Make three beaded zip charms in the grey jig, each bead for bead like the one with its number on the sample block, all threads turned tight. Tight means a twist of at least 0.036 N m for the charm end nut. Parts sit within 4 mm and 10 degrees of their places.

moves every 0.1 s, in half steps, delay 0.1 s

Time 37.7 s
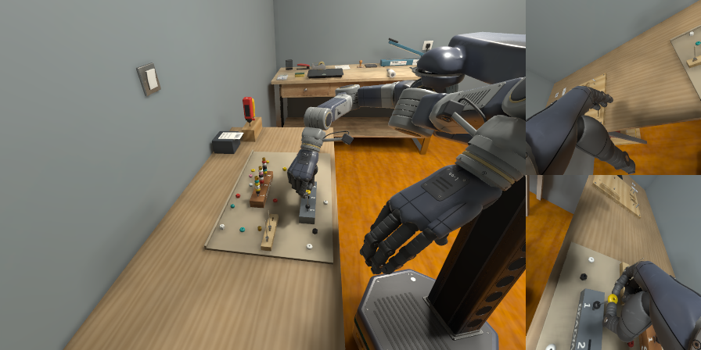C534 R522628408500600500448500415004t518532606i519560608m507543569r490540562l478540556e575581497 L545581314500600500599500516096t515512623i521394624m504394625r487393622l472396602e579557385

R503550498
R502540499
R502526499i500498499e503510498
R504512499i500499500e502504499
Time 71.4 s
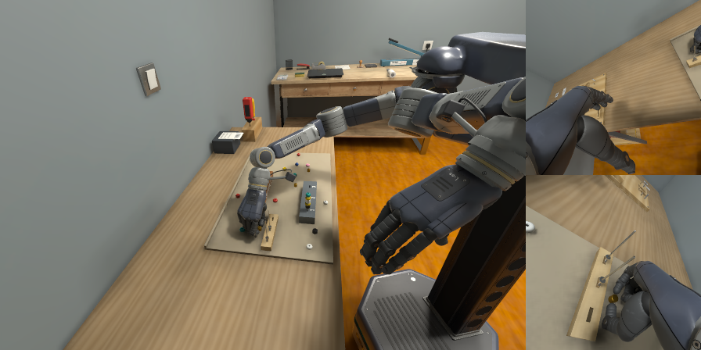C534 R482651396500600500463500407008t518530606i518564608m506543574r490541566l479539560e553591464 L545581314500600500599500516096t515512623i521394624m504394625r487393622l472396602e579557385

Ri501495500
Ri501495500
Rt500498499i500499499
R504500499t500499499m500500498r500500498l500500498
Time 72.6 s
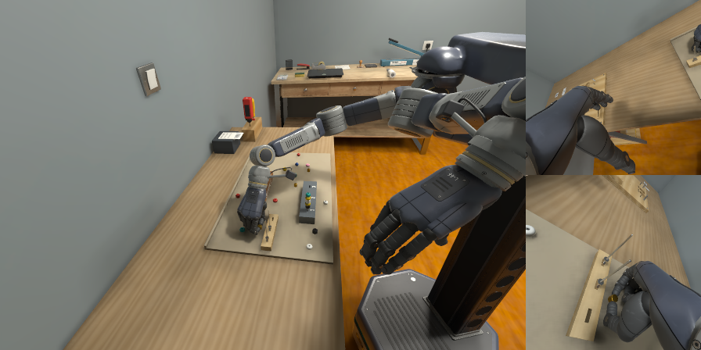C534 R482648396500600500463500407002t517534606i518558608m507543570r490541562l478540556e553590464 L545581314500600500599500516096t515512623i521394624m504394625r487393622l472396602e579557385

R504410499e491454514
R513408501500504500500
R521418505500512500500
R547442513500520500500
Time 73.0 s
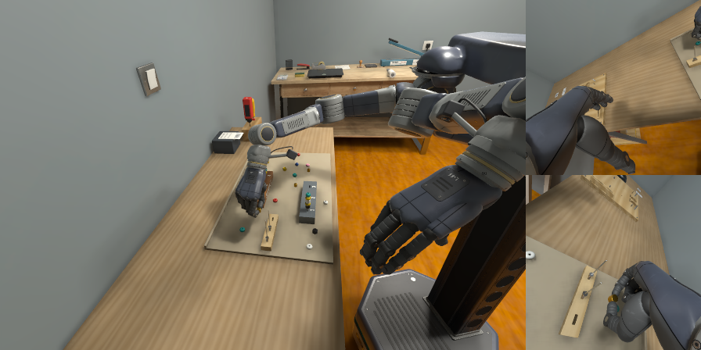C534 R484630396500600500460500408002t517534606i518558608m507543569r490541562l478540556e552581469 L545581314500600500599500516096t515512623i521394624m504394625r487393622l472396602e579557385

R571466520500526500500e538478569
R586482524500530500500e545476571
R590488526500534497500e547478565
R592490525500536497500e548482556
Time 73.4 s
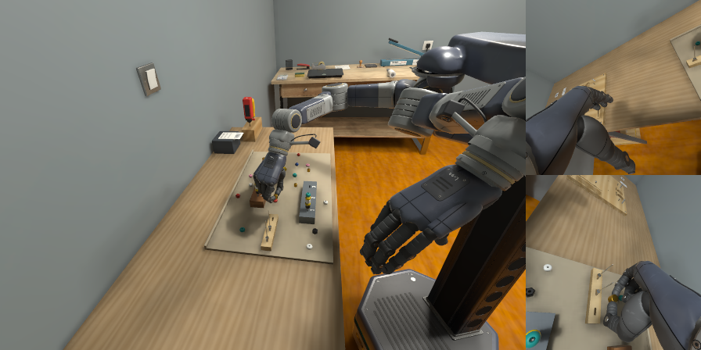C534 R497623400499600500445500417002t517534606i518558608m507543569r490541562l478540556e559575483 L545581314500600500599500516096t515512623i521394624m504394625r487393622l472396602e579557385

R592490522500534500500e547484548
R587494521500528500500e543486543
R573500519499520498500e537496530
R547510510500512497500e522506516
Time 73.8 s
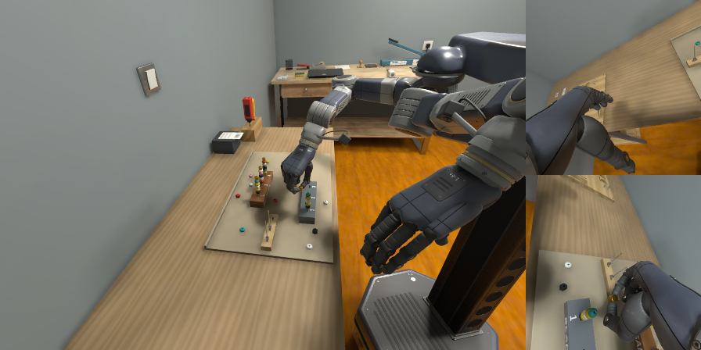C534 R518622407499600500425499434002t517534606i518558608m507543569r490541562l478540556e570571495 L545581314500600500599500516096t515512623i521394624m504394625r487393622l472396602e579557385

R524516502500506497500e508510504
R510512500e503508500
Re499500498
hold
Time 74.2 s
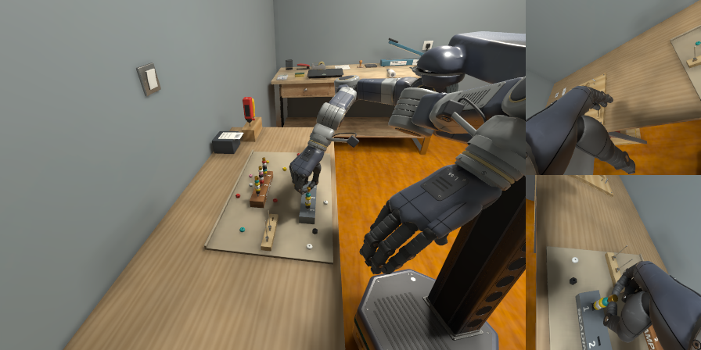C534 R522624408500600500422500438002t517534606i518558608m507543569r490541562l478540556e574573497 L545581314500600500599500516096t515512623i521394624m504394625r487393622l472396602e579557385

hold
R503502498
R503506498
R502508499
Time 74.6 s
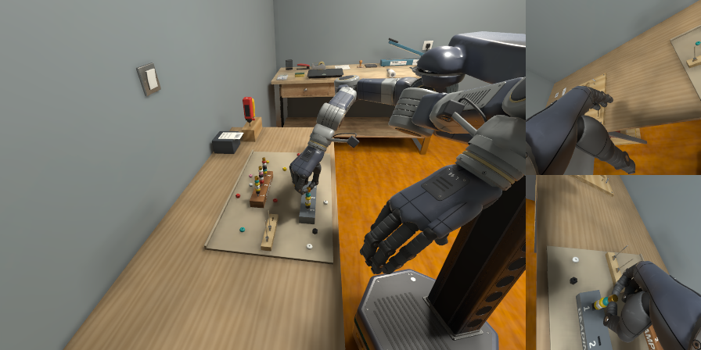C534 R523624408501600500422500437002t517534606i518558608m507543569r490541562l478540556e573573497 L545581314500600500599500516096t515512623i521394624m504394625r487393622l472396602e579557385

R502506499
hold
hold
hold
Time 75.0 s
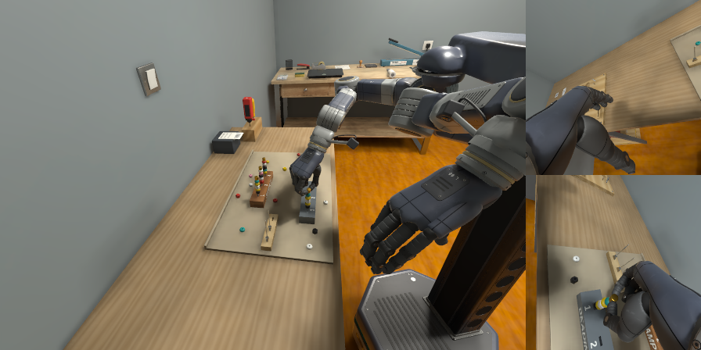C534 R523626408501600500422500437002t517534606i518558608m507543569r490541562l478540556e574574497 L545581314500600500599500516096t515512623i521394624m504394625r487393622l472396602e579557385

R502492499
R502486499
R503488498i500497499r500500499
hold
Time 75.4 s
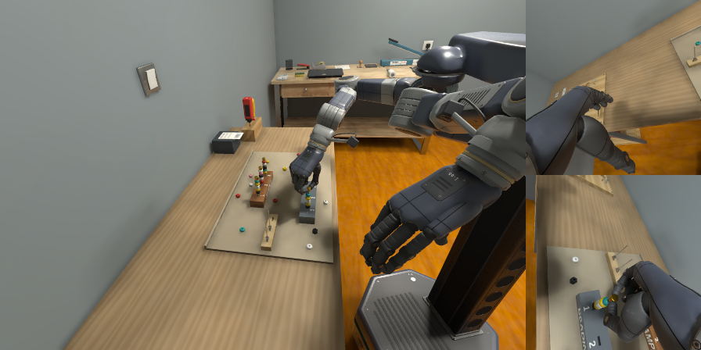C534 R523624408501600500422500437002t517534606i518558608m507543569r490541562l478540556e574573497 L545581314500600500599500516096t515512623i521394624m504394625r487393622l472396602e579557385

hold
hold
R500504500
R499508498
R500508500
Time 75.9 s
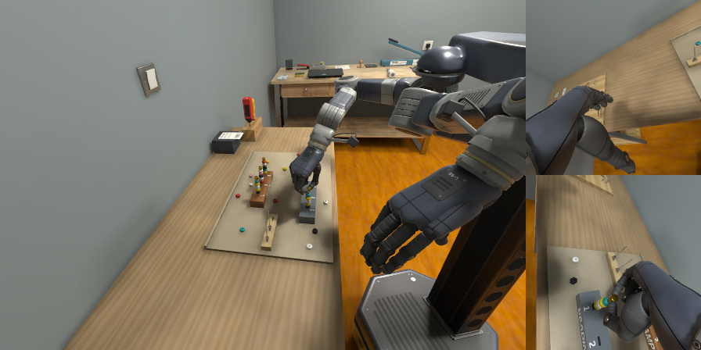C534 R522625408501600500422500437002t517534606i518558608m507543569r490541561l478540556e574573497 L545581314500600500599500516096t515512623i521394624m504394625r487393622l472396602e579557385

R502508499
hold
hold
hold
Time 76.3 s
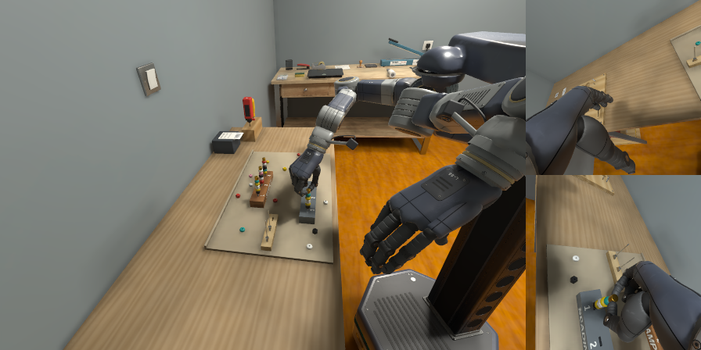C534 R522626408501600500422500437002t517534606i518557608m507543569r490541561l478540556e574574497 L545581314500600500599500516096t515512623i521394624m504394625r487393622l472396602e579557385

Rt500501500i500499500
Rt500500499i500499500
Rt500498500i500501500
Rt500497500i500503500
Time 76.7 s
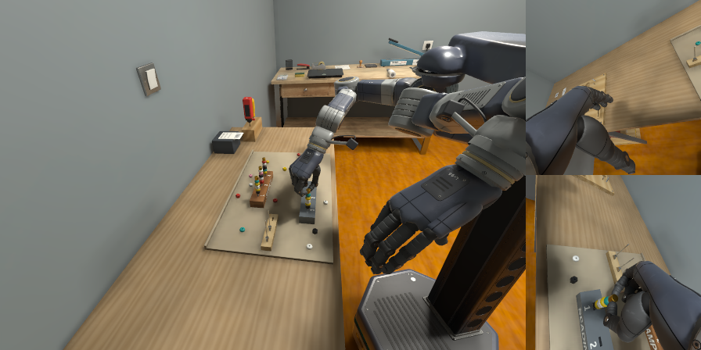C534 R522626408501600500422500437002t517533606i518558608m507543569r490541561l478540556e574574497 L545581314500600500599500516096t515512623i521394624m504394625r487393622l472396602e579557385

Rt500496501i500504500
Rt500495501i499507500m500500501r500500501l500500501
Rt500497500m500500503r500500502l500500502
Rm500500504r500499503l500499503
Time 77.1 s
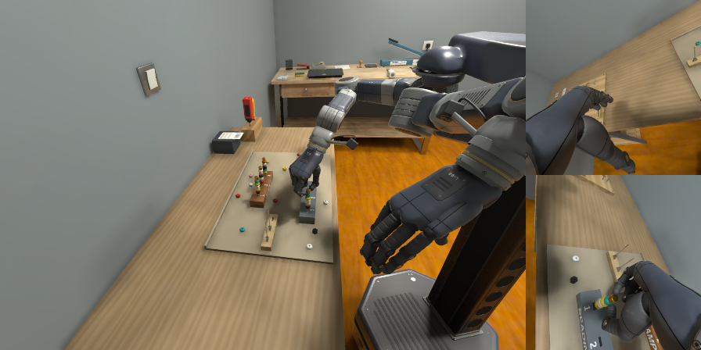C534 R522626408501600500422500437009t517529607i518562608m507543569r490541561l478540556e574574497 L545581314500600500599500516096t515512623i521394624m504394625r487393622l472396602e579557385

Rr500499503
hold
Rm500500501r500500502l501500501
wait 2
R500484497501504502500t500502500i500499499
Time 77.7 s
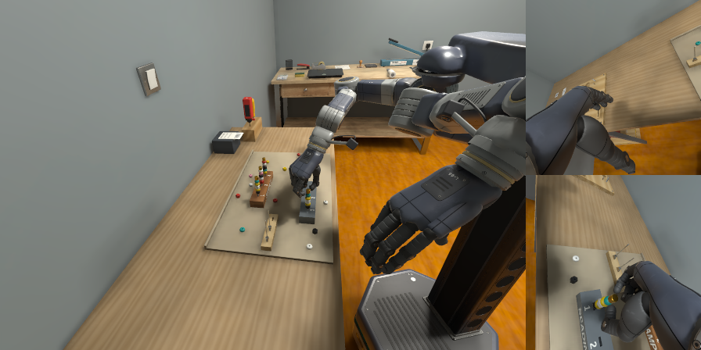C534 R522626408501600500422500437012t517528606i517566608m507543574r490540566l479539559e574574497 L545581314500600500599500516096t515512623i521394624m504394625r487393622l472396602e579557385

R495468494501508502500t500506498i501493497m500500499r500500499l500500499e485478493
R477470485500518500500t500503500i500496500m500500501r499500500l500499500e470480482
R461480477500528500500t501505498i501495498m499500500r500500499l500500499e456490467
R454488474500534500500t502511495i502490495m500500498r500500497l500500498e451494456
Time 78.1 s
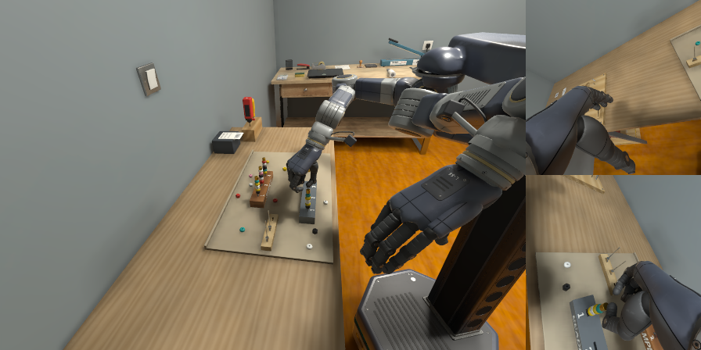C534 R518621406500600500416500446006t517532606i518561607m507543574r490540566l479539559e570571495 L545581315500600500599500516096t515512623i521394624m504394625r487393622l472396602e579557385

R457494475500536500500t500499500i500499500m500501500r500500501l500500501e453494455
R461498477501536502500t500503499i501495499m500500499r500500499l500500499
R461498477501538502500t499495504i499506504m500500502r500500502l500500502
R461498477501538502500l500500501
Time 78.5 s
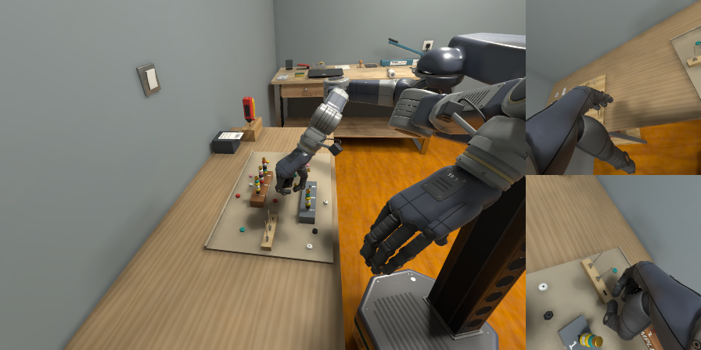C534 R508620401500600500404500471000t518536604i519556605m506543573r490540565l479539558e560570485 L545581314500600500599500516096t515512623i521394624m504394625r487393622l472396602e579557385

R461500477501536502500
R461500477501536502500t500498500
R461504477500536500500e468496442
R461510477498534501500
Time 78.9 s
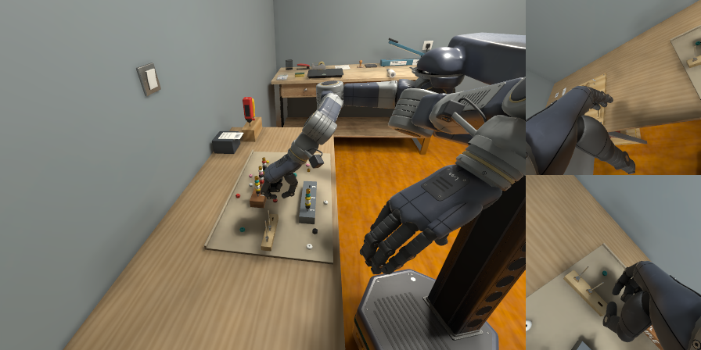C534 R499620396500600500400500499004t518533606i518561608m507543574r490540566l478539560e552570473 L545581314500600500599500516096t515512623i521394624m504394625r487393622l472396602e579557385

R462514478501530502500
R474520484501522502500
R489520491501512502500
R496510498501506502500
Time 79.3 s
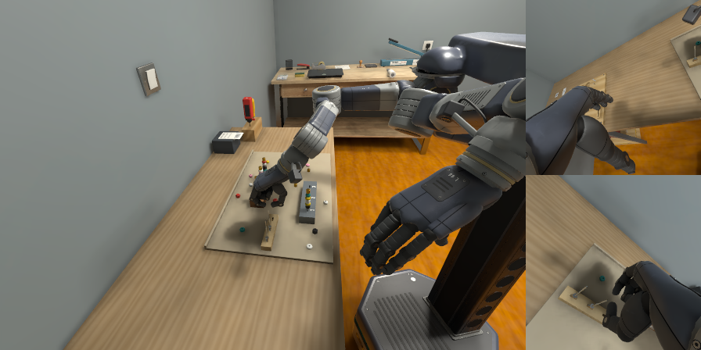C534 R492624392500600500402500519005t518532606i518561608m507543574r490540566l478539560e547571461 L545581314500600500599500516096t515512623i521394624m504394625r487393622l472396602e579557385

R502502499
hold
hold
R501512502
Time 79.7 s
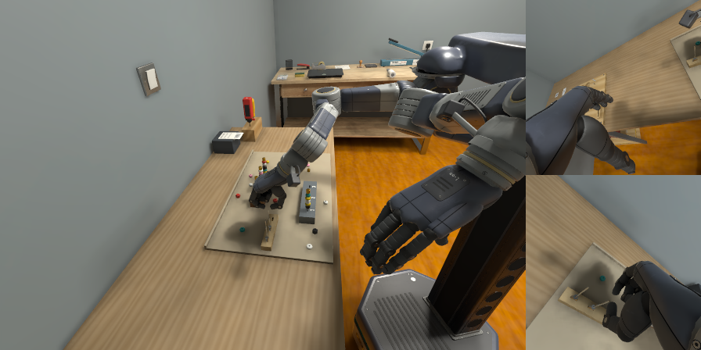C534 R491625392499600501402499521005t518532606i518561608m507543574r490540566l478539560e546572460 L545581314500600500599500516096t515512623i521394624m504394625r487393622l472396602e579557385

R501528502
R503540500e503516500
R502544499
R502540499
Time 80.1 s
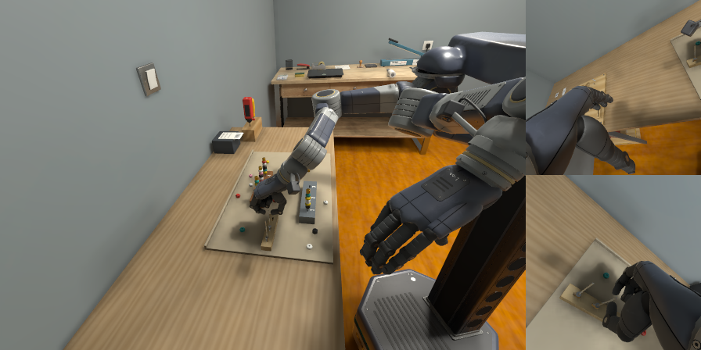C534 R491632392499600501402499521005t518532606i518561608m507543574r490540566l478539560e547574460 L545581314500600500599500516096t515512623i521394624m504394625r487393622l472396602e579557385

R503532500
R503524500
R502514499
R502506499
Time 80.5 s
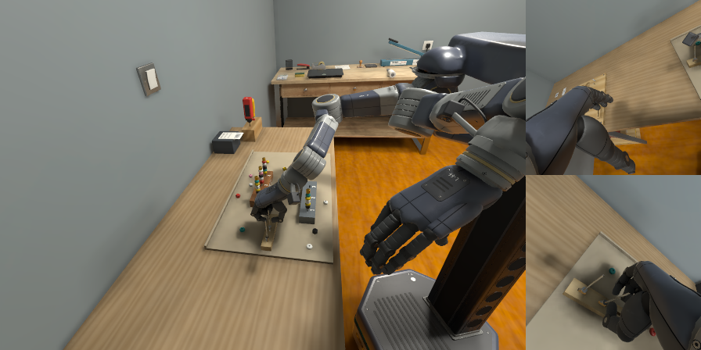C534 R491639392499600501402499521005t518532606i518561608m507543574r490540566l478539560e547579459 L545581314500600500599500516096t515512623i521394624m504394625r487393622l472396602e579557385

hold
hold
Rt500504500i500496500
Ri500495500
Rt500504500i501495500
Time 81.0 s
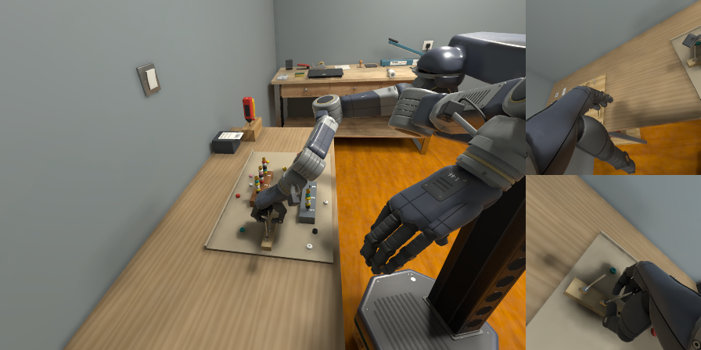C534 R491640392499600501402499521004t518533606i518561608m507543574r490540566l478539560e547579459 L545581314500600500599500516096t515512623i521394624m504394625r487393622l472396602e579557385

Ri501495500
Rt500502500i501495499
Ri500495499
Rt500502500i500497500
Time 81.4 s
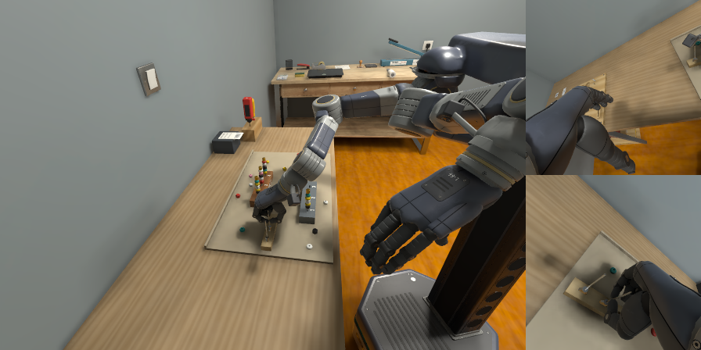C534 R491640392499600501402499521000t518537606i519554608m507543574r490540566l478539560e547579459 L545581314500600500599500516096t515512623i521394624m504394625r487393622l472396602e579557385

Rt500499499i500499499
Rt500500499m500500498r500500498l501500498
Rt500502499i500497499m500500497r500500497
Rm500500497l501500497
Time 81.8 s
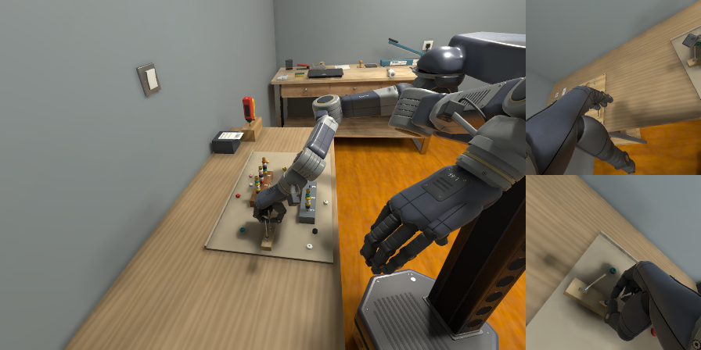C534 R491640392499600501402499521000t518537606i519552607m507543574r490540566l479539559e547579459 L545581314500600500599500516096t515512623i521394624m504394625r487393622l472396602e579557385

Ri500498500m500500497r500501498
Rr500501498l500501498
R503496500
R503482500
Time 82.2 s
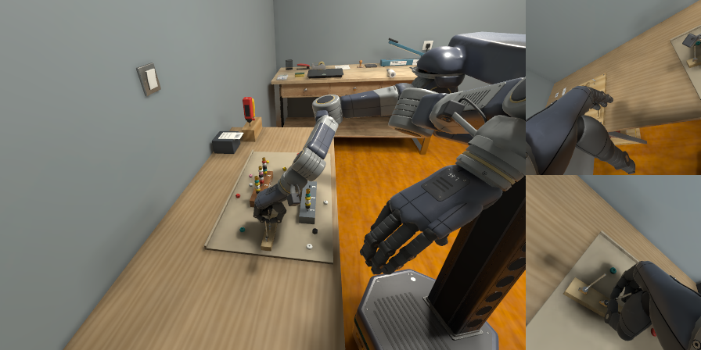C534 R491640392499600501402499521000t517537606i519552608m507543570r490541562l479540556e547579459 L545581314500600500599500516096t515512623i521394624m504394625r487393622l472396602e579557385

R503466500499500498500e497482502
R511460509499500496500e499476513
R522464521500502493500
R541476542499506486500
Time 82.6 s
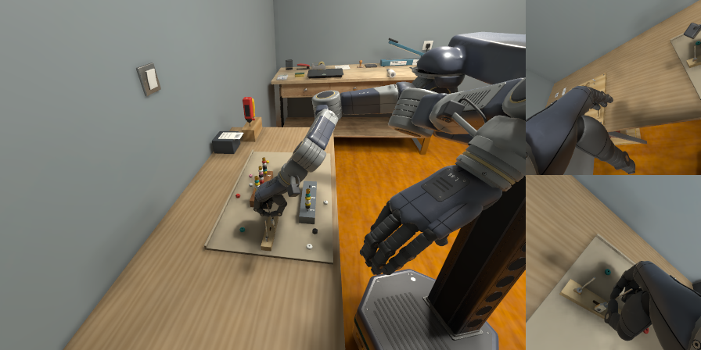C534 R492634393501600500402501521000t517537606i519552608m507543570r490541562l479540556e547576461 L545581314500600500599500516096t515512623i521394624m504394625r487393622l472396602e579557385

R555484562501508477500
R562492569500508473500e526494556
R563494570500508470500e526496550
R563496570499510468500e532498554
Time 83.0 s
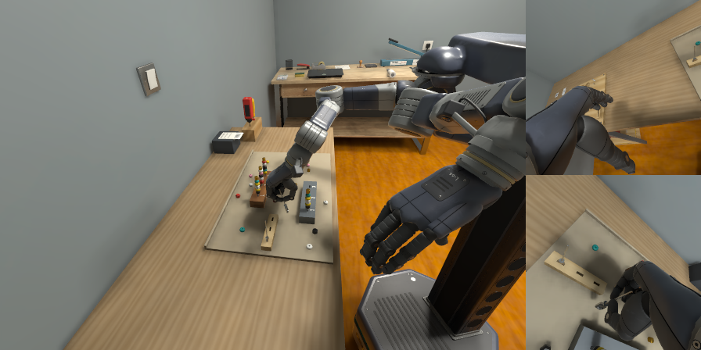C534 R505630407518598500405518527000t517537606i519552608m507543570r490541562l479540556e551574472 L545581314500600500599500516096t515512623i521394624m504394625r487393622l472396602e579557385

R564498567498510470500
R557500562500508476500
R548504552500506483500
R531510532501504487500
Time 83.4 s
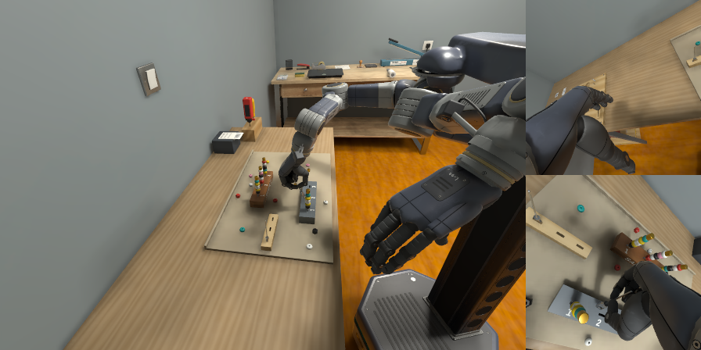C534 R518630422537593497413536533000t517537606i519552608m507543570r490541562l479540556e559575483 L545581314500600500599500516096t515512623i521394624m504394625r487393622l472396602e579557385

R518514514
R508510504500500497500
R503502500
hold
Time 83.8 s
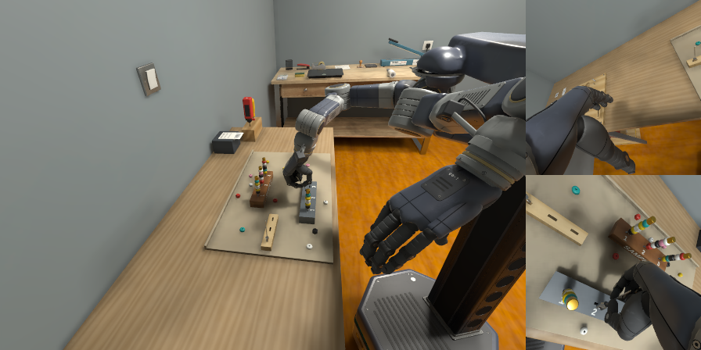C534 R522632425541591496415540533000t517537606i519552608m507543570r490541562l479540556e563577487 L545581314500600500599500516096t515512623i521394624m504394625r487393622l472396602e579557385

hold
R502498499500498500500
R502500499498496501500
R502500499496494501500
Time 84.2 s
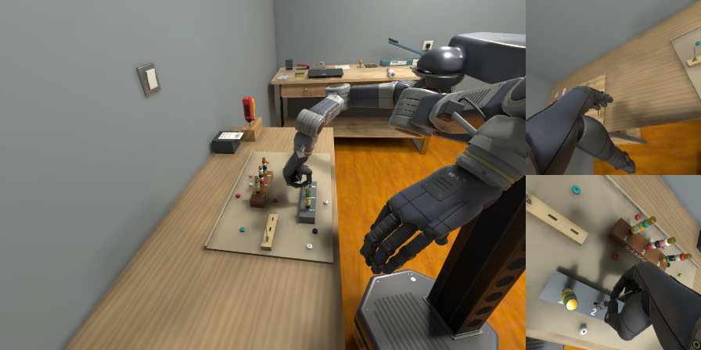C534 R522632425542591496414540532000t517537606i519552608m507543570r490541562l479540556e563577487 L545581314500600500599500516096t515512623i521394624m504394625r487393622l472396602e579557385

R502500499497494500500
R502500499497496500500
R502500499497496500500
R502500499497494502500
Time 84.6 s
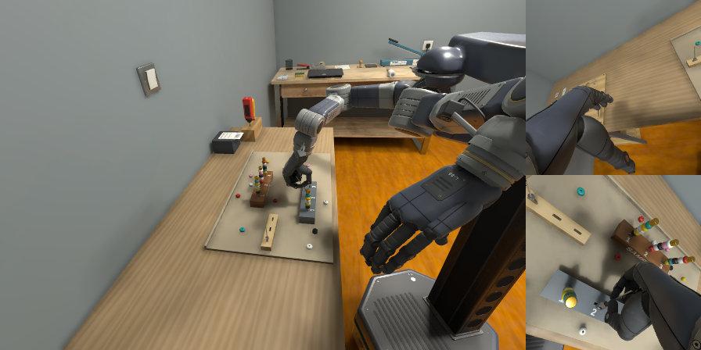C534 R522633425542591495413541528000t517537606i519552608m507543570r490541562l479540556e564578488 L545581314500600500599500516096t515512623i521394624m504394625r487393622l472396602e579557385

R502500499497494502500
R502500499497494500500
R502500499497494500500e502496503
R502500499497496500500
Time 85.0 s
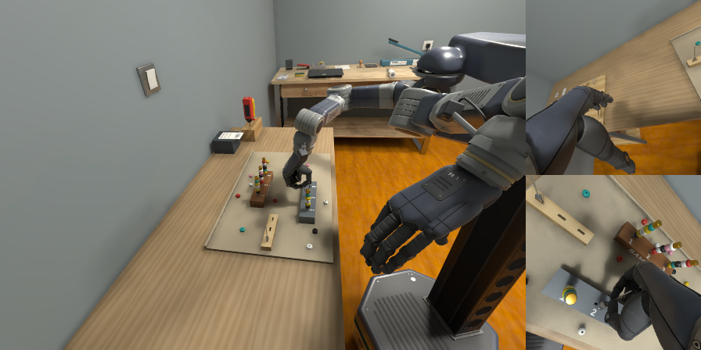C534 R521633425542591495412542523000t517537606i519552608m507543570r490541562l479540556e565578489 L545581314500600500599500516096t515512623i521394624m504394625r487393622l472396602e579557385

R502500499497496500500
R502500499497494500500
R502500499
R499502498498498501500
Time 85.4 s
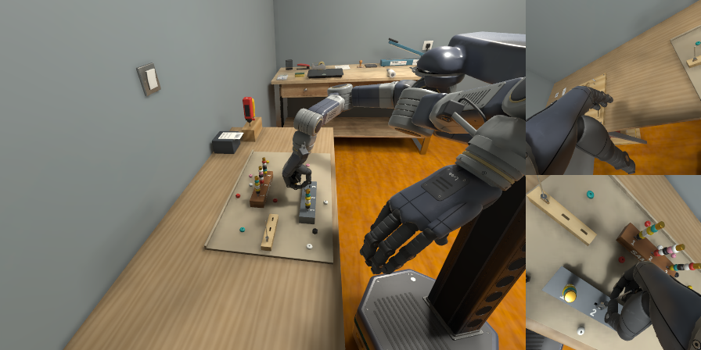C534 R521633425542590495411543519000t517537606i519552608m507543570r490541562l479540556e566578490 L545581314500600500599500516096t515512623i521394624m504394625r487393622l472396602e579557385

R497502500
R496502501
R497502500501500502500
R506498498503500515500
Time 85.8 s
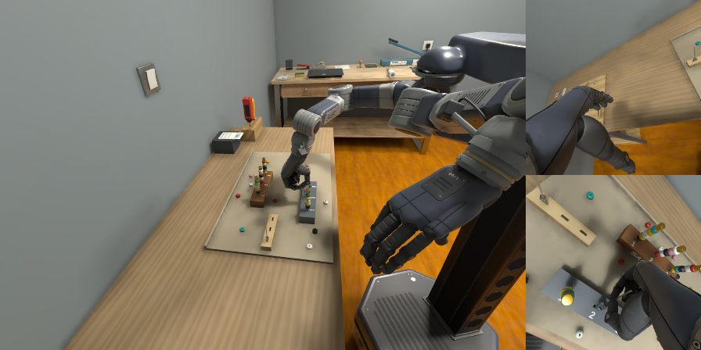C534 R520634426542591495411542518000t517537606i519552608m507543570r490541562l479540556e566579490 L545581314500600500599500516096t515512623i521394624m504394625r487393622l472396602e579557385

R515494497506500528500
R519492496507500534500
R520492493509500536500e511494512
R518494494507500534500
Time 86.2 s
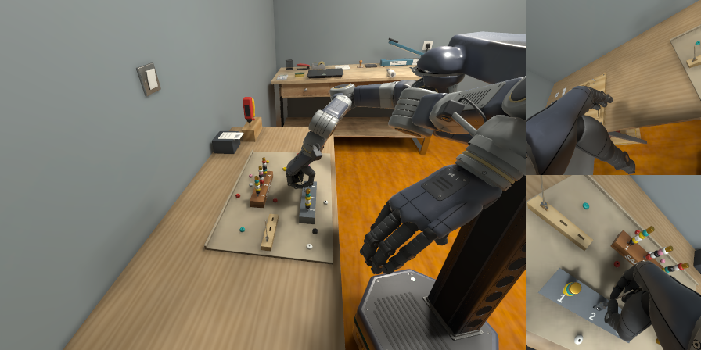C534 R522634426526597498405525519000t517537606i519552608m507543570r490541562l479540556e569579493 L545581314500600500599500516096t515512623i521394624m504394625r487393622l472396602e579557385

R519496496506500532500
R519498496507500530500
R516498495507500527500
R509498496505500516500
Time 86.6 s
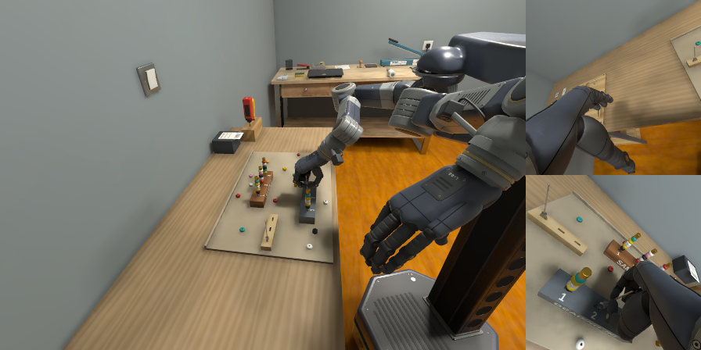C534 R525633425498600504402497520000t517537606i519552608m507543570r490541562l479540556e571579494 L545581314500600500599500516096t515512623i521394624m504394625r487393622l472396602e579557385

hold
hold
hold
R504504499500500503500
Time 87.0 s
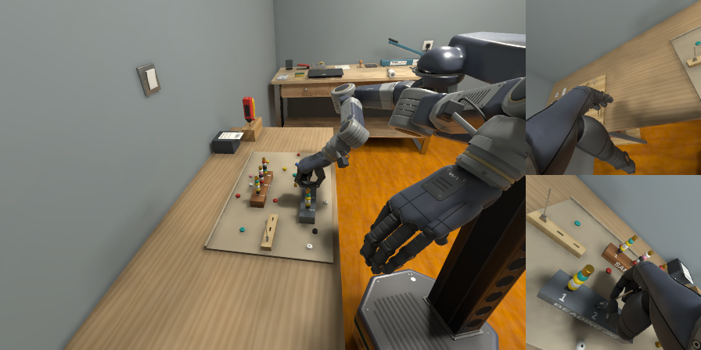C534 R525633425493600505402492519000t517537606i519552608m507543570r490541562l479540556e571580494 L545581314500600500599500516096t515512623i521394624m504394625r487393622l472396602e579557385

R504510499501500504500
R505514496501500504500
R503514498501500504500i500498498e500504500
R503512498501500504500e500500503
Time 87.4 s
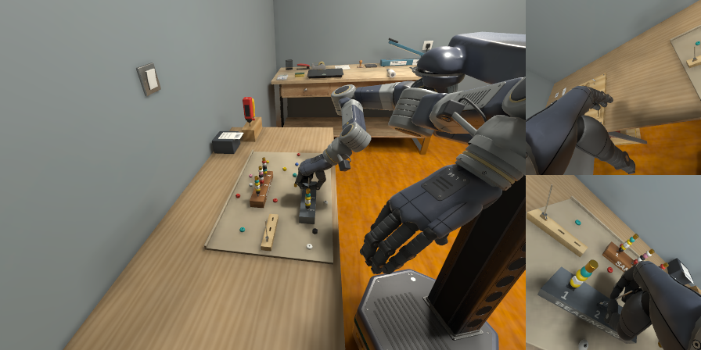C534 R525635425491599505402490519000t517537606i519552608m507543570r490541562l479540556e572582494 L545581314500600500599500516096t515512623i521394624m504394625r487393622l472396602e579557385

R504510499501500504500t500501500i500498499
R504506499i500499500
Rt500499500i500501501
Rt500498500i500502501
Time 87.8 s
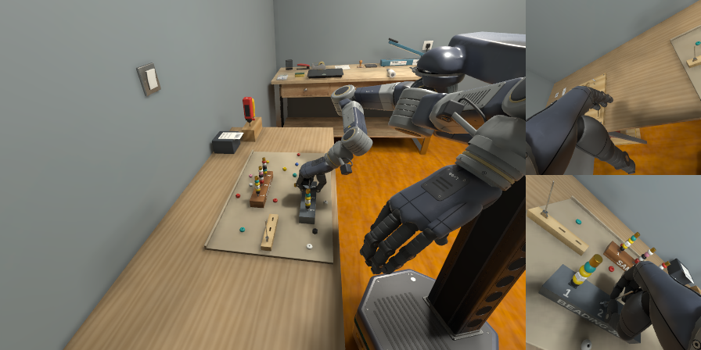C534 R526638425488599505403487519000t517537607i519552608m507543570r490541562l479540556e572582494 L545581314500600500599500516096t515512623i521394624m504394625r487393622l472396602e579557385

Rt500496500i499504500
Rt500495500i499505500
Rt500490500i499513499m500500502r500500502l500500502
Rt500494500i499511499l500499502
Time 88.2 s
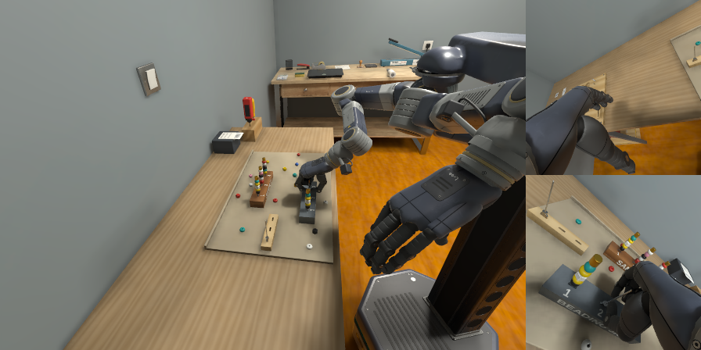C534 R526638425488599505403487519002t517533606i518556608m507543570r490541562l479540556e572582494 L545581314500600500599500516096t515512623i521394624m504394625r487393622l472396602e579557385

Rt500497500m500500502l500499503
Rm500500503r500500502
hold
Rl500500501
Rr500499501
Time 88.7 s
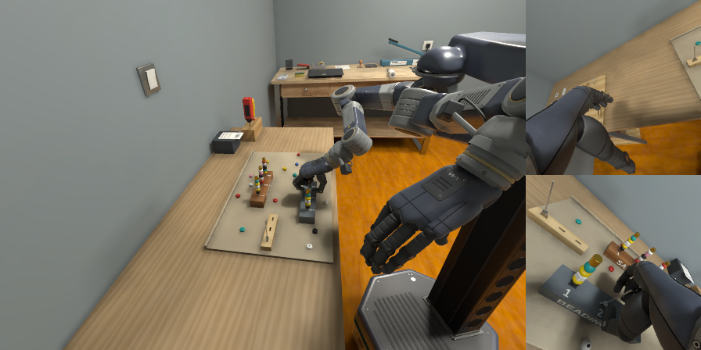C534 R526638425488599505403487519012t517528606i518566607m507543574r491541565l479539559e572582494 L545581314500600500599500516096t515512623i521394624m504394625r487393622l472396602e579557385

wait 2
R502478499
R502454499
R502440499
R499438498500498500500e492468503
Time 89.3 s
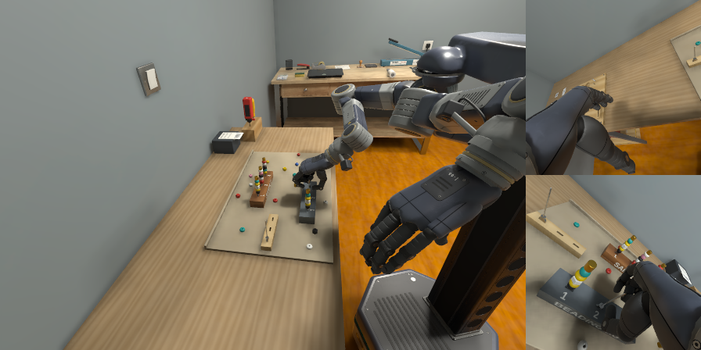C534 R526633425488599505403487519012t517528606i518566607m507543574r491540566l478539560e572581494 L545581314500600500599500516096t515512623i521394624m504394625r487393622l472396602e579557385

R480450502502492499500e497464507
R457464509502486499500e508470511
R431480518502478496500e516476515
R414490521504470495500e515476517
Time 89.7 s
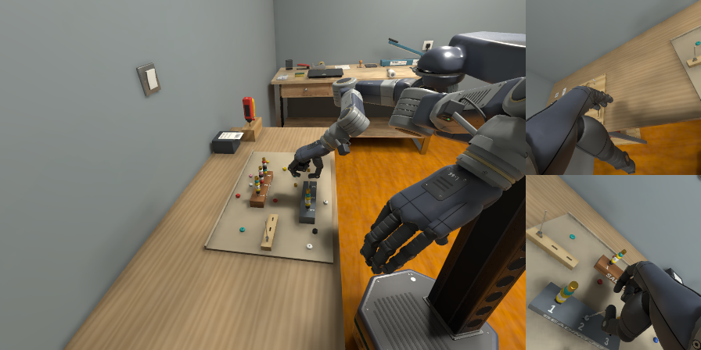C534 R521622426489599505402488514012t517528606i518566607m507543574r491540566l478539560e572574496 L545581314500600500599500516096t515512623i521394624m504394625r487393622l472396602e579557385

R412494522505464496500e510480510
R418496520504464499500e504482505
R424498518504464499500e496484498
R427498516506464498500e487484492
